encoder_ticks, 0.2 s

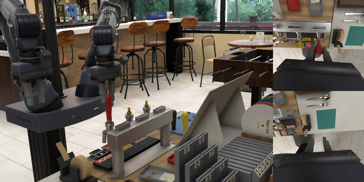R joints 1 15 -22 86 -14 73 -19, 430 -413 311, 0 0 -100, 0 -100 0, 30. L joints -40 59 6 58 -19 78 47, 476 -152 260, 0 0 -100, -6 -100 0, 28. Torso joints 574. Base. Camera 1292 -951 579, -63 74 -25, 77 64 -4
2059,2215,1800,3027,1889,2880,1836,30,1589,2717,2112,2713,1826,2936,2581,28,574,0,0,2048

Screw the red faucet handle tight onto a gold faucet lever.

2058,2215,1800,3027,1889,2880,1836,30,1612,2717,2162,2718,1782,2937,2342,1,574,0,0,2048
